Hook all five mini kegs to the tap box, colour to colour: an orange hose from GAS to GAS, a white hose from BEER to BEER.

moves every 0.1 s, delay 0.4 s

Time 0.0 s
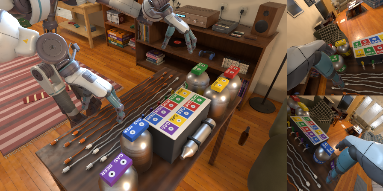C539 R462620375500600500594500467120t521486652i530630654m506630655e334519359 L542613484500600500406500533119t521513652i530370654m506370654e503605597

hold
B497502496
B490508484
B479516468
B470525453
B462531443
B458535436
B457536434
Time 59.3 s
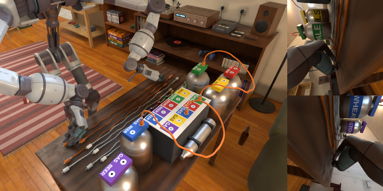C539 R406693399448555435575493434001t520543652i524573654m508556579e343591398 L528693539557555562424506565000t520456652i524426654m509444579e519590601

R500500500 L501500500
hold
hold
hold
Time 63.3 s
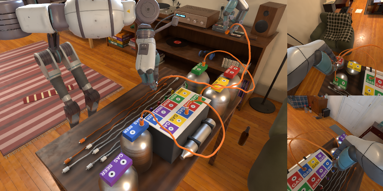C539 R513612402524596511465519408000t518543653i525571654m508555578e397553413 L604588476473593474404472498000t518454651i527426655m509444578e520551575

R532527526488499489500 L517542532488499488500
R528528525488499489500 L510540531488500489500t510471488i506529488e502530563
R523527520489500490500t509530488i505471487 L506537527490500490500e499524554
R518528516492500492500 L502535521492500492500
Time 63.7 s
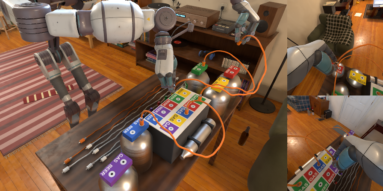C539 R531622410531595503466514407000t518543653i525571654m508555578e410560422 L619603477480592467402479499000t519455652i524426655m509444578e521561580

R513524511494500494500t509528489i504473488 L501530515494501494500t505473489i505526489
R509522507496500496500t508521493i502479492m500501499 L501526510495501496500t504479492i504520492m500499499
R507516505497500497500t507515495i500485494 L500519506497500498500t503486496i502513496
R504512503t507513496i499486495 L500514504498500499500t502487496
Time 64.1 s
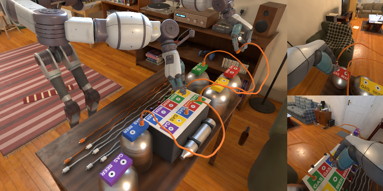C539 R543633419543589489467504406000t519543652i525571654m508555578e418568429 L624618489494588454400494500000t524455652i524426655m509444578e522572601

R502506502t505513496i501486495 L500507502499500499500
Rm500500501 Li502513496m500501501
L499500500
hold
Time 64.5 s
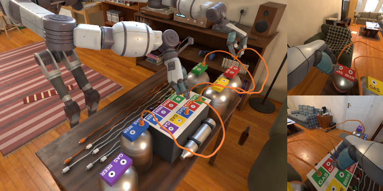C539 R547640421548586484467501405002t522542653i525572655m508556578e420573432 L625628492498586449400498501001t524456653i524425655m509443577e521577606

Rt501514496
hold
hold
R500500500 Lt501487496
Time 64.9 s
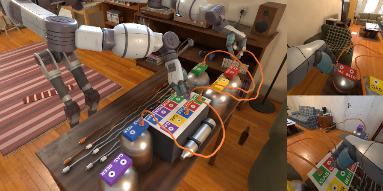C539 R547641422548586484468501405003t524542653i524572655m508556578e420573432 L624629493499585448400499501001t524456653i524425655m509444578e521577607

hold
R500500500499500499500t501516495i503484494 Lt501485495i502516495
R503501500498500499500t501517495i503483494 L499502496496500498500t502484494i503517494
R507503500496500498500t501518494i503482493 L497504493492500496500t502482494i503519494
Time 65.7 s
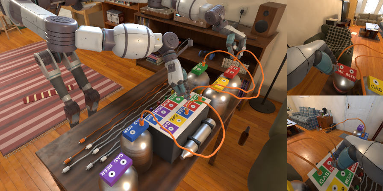C539 R548641422549586483468500405003t522542653i524572655m508556578e421574433 L624629491500584445400501501000t522456652i524425655m509444578e520579608

R506507497496500498500 L499509492493500496500t503481493i504521492
R502508497 L502508495
R500504497 L503503498
L501502499499500500500t502482494i502518494
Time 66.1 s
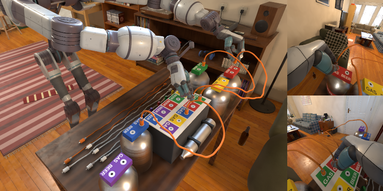C539 R552643421552582475468492406002t522542653i524572654m508556578e425576438 L623631487506575434400509500000t522455652i524426655m509444578e519583611

Lt503482494
hold
L500500501
hold
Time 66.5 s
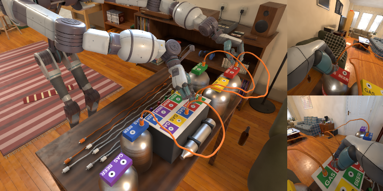C539 R553646420553581473468490406002t522542653i524572654m508556578e425577438 L624634485508571430401511500000t521456652i525426655m509444578e519586610

hold
hold
hold
hold
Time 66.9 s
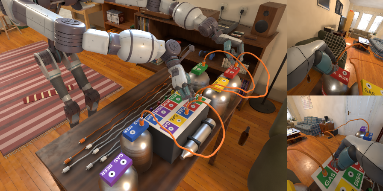C539 R553646420553581473468490406002t522542653i524572654m508556578e425577438 L624634485508571430401511500000t521455652i524425655m509444578e519586610

R501501499t501518494 L501502499
R501503498 L501504498
R501504498 L502505498
R500504497 L502504499
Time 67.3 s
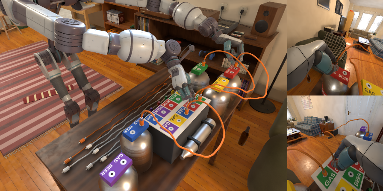C539 R553646420553581473468490406002t522542653i524572654m508556578e425577438 L624634485508571430401511500000t521455652i524425655m509444578e519586610

R500504498 L502504499
R500506499e502500502 L501506499501500500500
R501507500500500501500t503519494i503480493 L501508499t503481493i504521492
R501508499t503524492i504477491 L501509499t503477491i504525490
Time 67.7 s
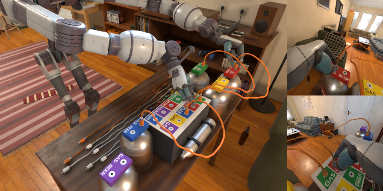C539 R554647419553581473468490406002t520542653i524572654m508556578e425578439 L624635485508571430401511500000t521455652i524425655m509444578e519586609

R501509499t504528489i505473488 L501509499t504473489i505528488
Rt504531487i506469485 Lt504469487i506532486
Rt505535485i507466483 L502507499501500501500t505466485i507535484
Rt505538482i507463480 Lt506462482i508538481
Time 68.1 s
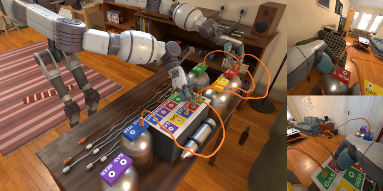C539 R553647419553581473468490406002t521542653i524572654m508556578e426578439 L624636485508571430401512500000t521455652i524426655m509444578e519587608

Lt505462482
hold
Rt505538483
hold
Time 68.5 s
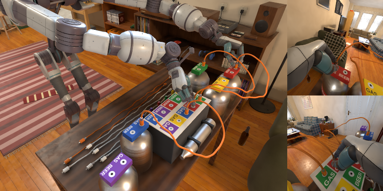C539 R553648419553581473468490406001t521543653i524571654m508556578e426578439 L624636484508571430401511500000t521455652i524426655m509444578e519587607

R502508497 L503509499
R502509496501500501500 L504510499
R502510496 L503511499
R502511496 L503512499501500501500
L504513499
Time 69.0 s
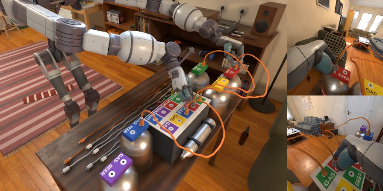C539 R553648419553581473468490406001t521543652i524571654m508556578e426578439 L624636484508571430401511500000t521455652i524426655m509444578e519587607

R502511497
hold
R502511496
hold
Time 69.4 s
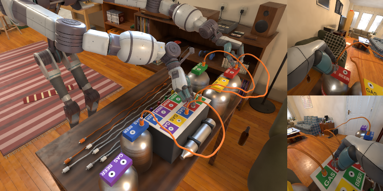C539 R554648419553581474468491406001t521543652i524571654m508556578e426579440 L624637484508571430401511500000t521455652i524426655m509444578e519587607

hold
L503512498
hold
hold
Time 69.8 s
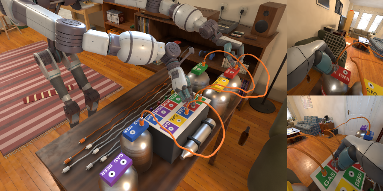C539 R553648419553581474468491406001t521543652i524571654m508556578e426579439 L624637484508571430401511500000t521455652i524426655m509444578e519587607

R502512496
R503514496 L504515498
R503516496 L504518498
R503518496500500502500 L504519498502500501500
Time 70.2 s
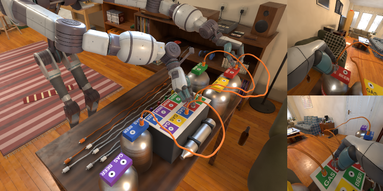C539 R553648419553581474468491406001t521543652i524571654m508556578e426579439 L624637484508571430401511500000t521455652i524426655m509444578e519587607

R503519496 L504518497
R503520495 L504520497
R504518496 L504521497
R504519496 L504522497t505464483i508539480
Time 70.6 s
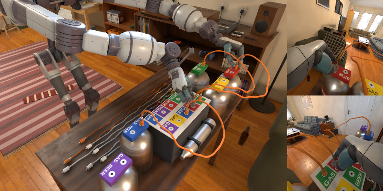C539 R553649419553580474468491406001t521543652i524571654m508556578e426580440 L625638484508571430401511500000t522454652i524426655m509444578e519588606

R504520496 L504523497502500502500
hold
hold
hold
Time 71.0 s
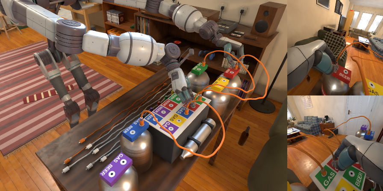C539 R553650419553581474468490406001t522543652i524571654m508556578e426580440 L625638485508571430401511500000t522454652i524426655m509444578e519588605

hold
R503513498t504531487i506470486 L504514497501500501500t502471487i506533485
R502508499500500501500t501512496i502488496 L503508498t500489496i502513496
R501504500500500500500t499500500i501500500 L503503499t500501500i501500500
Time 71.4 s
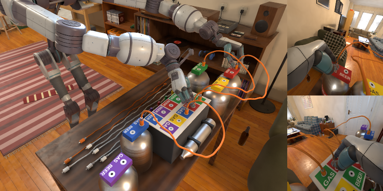C539 R553650419553580474468490406001t522543652i524571654m508556578e426581440 L625638485507571430401511501000t524454652i524425655m509444578e519588605

R500500501t500499500i500500499e498494496 L502499500500500500500i500499500e501495503
R500498501500500500500i499500500e500493499 L502497499
R500496501t500499500i499500500 L501495500t500499500i499499500
R496492502t500498500i500501500 L500492505t501500499i500497500
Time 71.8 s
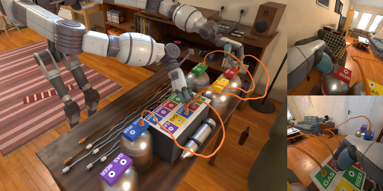C539 R553650419553580474468490406002t522542652i524572654m508556578e425580438 L625638485507571430401510501000t524455652i524425655m509444578e519588607

R491491505t500494500i499505499m500500502 L499490511t501505500i500494500m500500502
R486487507t500491500i499511499m500498508 L498487516t499511500i499491500m500504505
R482483508t500489500i499513500m500499505 L497483519t498514501i498490500m500501511
R477479508500499501500i499509501m500499508e485483481 L495478523501500500500m500500511
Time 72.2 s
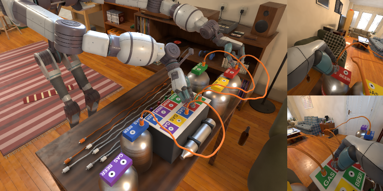C539 R553648419554580474468490406006t522540653i524575655m508556578e425577437 L625636484507571430401511501004t523459653i524424655m509444578e519586608

R471478508499498503500m500501505e482479479 L491474525503501499500m500499507
R461480505498497507500m500500507e478478476 L482474528507502498500
R452488501497495512500m500499504e473479473 L474479531512503496500m500500502
R447495497497493516500m500500502e472480474 L467486531516504495500
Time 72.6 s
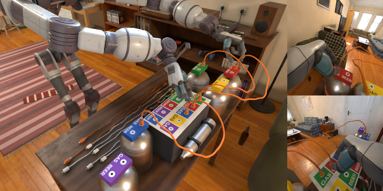C539 R547641422554580474468490406021t522530653i523586654m508555584e419572431 L625630491507571430401511501019t522470653i523413655m509447587e519582617

R447500495496492518500m500500501e472481477 L464492530518504495500
R450504495496492519500m500500501e475482481 L463498527519504494500
R453508495495492519500e478485484 L464505525519505494500
R455510494495492519500e481487487 L465510522519505495500
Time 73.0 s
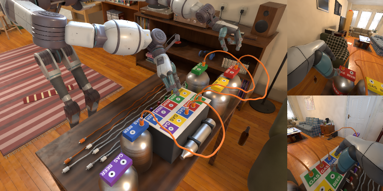C539 R527633424544586474477482404024t522527653i522589655m509554592e409563421 L615619506510580441402516506024t522473653i522411655m509446592e516576632

R458509494495492519500e482486489 L466510520519504495500
R459510494496492519500e484487491 L467513517520504494500
R460512493496492519500e487489493 L468515516520504494500
R461512493496492519500e487490493 L468517515519505495500
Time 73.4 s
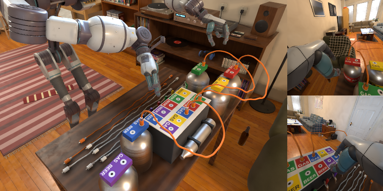C539 R509635422527592472492473404024t522527653i522589655m509554592e399557414 L602619516515590460404523515024t522473653i522411655m509446592e511571644

R463512494495492519500e488489494 L469518514519505495500
R463513495495492519500e491492496 L470520513519504494500
R464513494495492518500e491492496 L470522512520504494500
R463515493496492518500e491494496 L470524511520504494500
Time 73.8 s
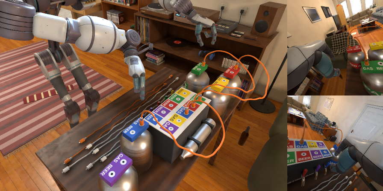C539 R491639420506594468511467406024t522527653i522589655m509554593e392551410 L589624525522596484407526526024t522473653i522411655m509446592e509570649

R463516493496492518500e491494496 L471524510519504494500
R464516493495492518500e493495497 L471526509519504494500
R463518493495493518500e495496498 L471529509520504494500
R463519493495493518500e496498498 L472531509519503494500
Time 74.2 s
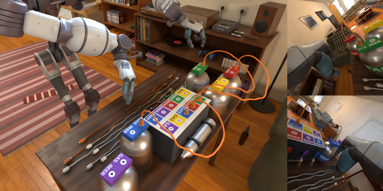C539 R475644417486591461531466411024t522527653i522589655m509554593e388548408 L577632532531595508412526539024t522473653i522411655m509446592e509571650

R462520492495492518500e496498498 L472532509519503494500
R460523492496492518500e496501498 L471536508519504495500
R460524491496492518500e498502499 L472536507519504494500
R459528490496492518500e498509498 L472539506518504494500
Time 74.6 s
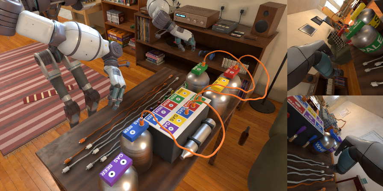C539 R458650414469582453549471418024t522527653i522589655m509554593e385546407 L566642538541586530417522551024t522473653i522411655m509446592e510574646

R459532490495493517500e489525491 L473543507518503494500
R463531490496494514500e478538486 L477541505515502495500
R468531492497495512500e479537488 L481538503512502496500
R476529493498496509500e484532492 L486533502509501498500
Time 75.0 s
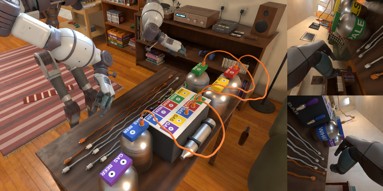C539 R441659411456570443565481426024t522527653i522589655m509554593e384547406 L554656542551571548422516560024t522473653i522411655m509446592e513580639

R484526495498498505500e486530494 L490528502506501499500
R490523498499499502500e484531494 L494523502
R494517499e483527495 L497516501
R497510499e489516497 L499509501
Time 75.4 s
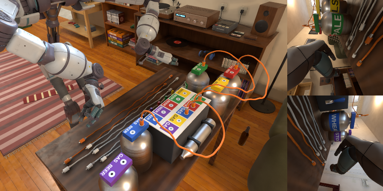C539 R425672406448556436574492434024t522527653i522589655m509554593e376561402 L545672545558556559425508566024t522473653i522411655m509446592e514589629

R498504499500500500500
L500501500
hold
hold
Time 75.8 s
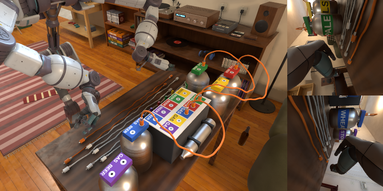C539 R422680406448555435575493434024t522527653i522589655m509554593e370572400 L544680545558554560425507566024t522473653i522411655m509446592e514592627

hold
R502514498t500502501i500496500 L503514498500499499500t500497500i501505500
R503528497500501500500t500506501i500494500e502525503 L506528496500498500500t500493500i501507500e501513483
R503533497t500509500e497534503 L504534496t500490500
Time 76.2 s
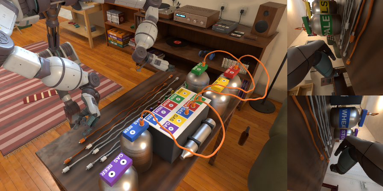C539 R422680406447555435575493434024t522527653i522589655m509554593e370572400 L544680546558554560425507566024t522473653i522411655m509446592e514592626

R502526498t500505500i501494500e496527503 L503525497500499500500t499496500i500506500
R500518499t500504500i501495500 L499518500t499497500
R499513501t500503499i501495499 L499513501t500498500i501505499
R499511501t501516496i502484496m500500497 L499511501t501487497i502514496m500500497
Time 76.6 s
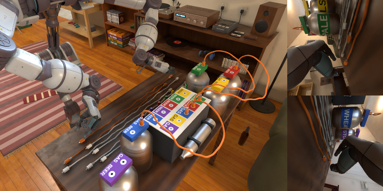C539 R423687405447555435574494433019t522531654i523584655m509554593e370581401 L545687545557554562424507565017t522469653i523416655m509446592e514596622

R500510500t500501500i499500500m500500501 L500510500t500499500i500500499m500499501
Rt500505499i500495499m500500499 Li499496501
Rt501495501i499506501m500500502 Li499494502
Rt502495501i499506501 Lt502502501
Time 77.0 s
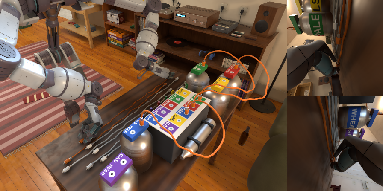C539 R423694405447554435574493433009t522537653i524578654m509554593e370586402 L545695544557554562424507564009t521464653i524422655m509446592e514600619

Rt502494502i499507502 Lt502497500i500503500m500500498
Ri499506502 L501503501t503495499i501506498m500501496
R499503499t503498501i500501500 Lt503493499i501507498
Rt503503501i501494500 Lt503487497i502514496m500500496
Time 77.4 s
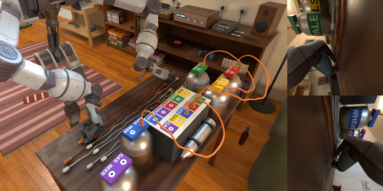C539 R423696405447554435574493433005t520540652i524575654m509554592e371587403 L545696544557554562424507564007t519461653i523422655m509445593e514600619

Rt502505500i501492499 L500503501t504480494i504521493m500500496
Li504522492m500500496
Rt502506500i501490499 Lt503482494i504522492m500500496
Rt502505500 Lm500500496
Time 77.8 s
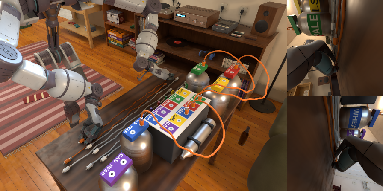C539 R423696405447554435574493433010t519538653i523581655m509554593e371587403 L545696544557554562424507565002t520457652i524424654m509446590e514600619

Rt502505500i501490499 Lm500500496
Rt502504499i501490498 Lm500500496
Rt503512496i503482494m500500497
Rt504521492i505474490m500499496 Lm500499498
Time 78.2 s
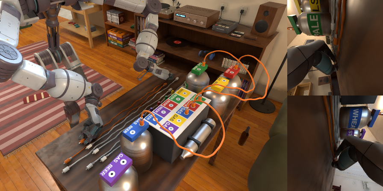C539 R424696405447554435574493434003t519543653i523578656m509554593e371587403 L545696544558554562424508564000t520454652i524424654m509446584e514600619

Rt504523491i505471488m500499496
Ri505471489m500500496
Rm500500496
R498501501m500500496 L500500501
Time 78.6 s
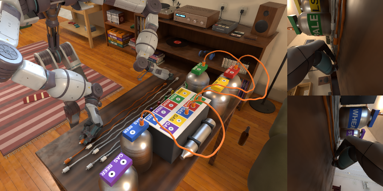C539 R424696405447554435574492434000t520545653i523576656m509554591e371587403 L545696544558554561424508564000t520454652i524424654m509445580e514600619

R498498501m500500496 L500498501
R499494500 L500494501
R500489500t503520493i504475490m500500496e499490498 L499489501t503484494i503520493m500499499
R500484500t503513496i503482494m500500496e499487497 L499484500t502491497i501513496
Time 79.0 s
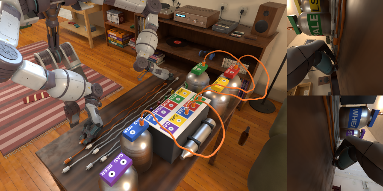C539 R423696405447554434574492434000t520546653i523575656m509554586e371587403 L545696544558554561424508564000t520454652i524424654m509445579e514600619

R500482500t502510497i502485495e498487497 L500482500t502494498i501510497
R499488500i502486496m500501498 L500488500
Rt502512497m500502499 Li501509498
L500501501
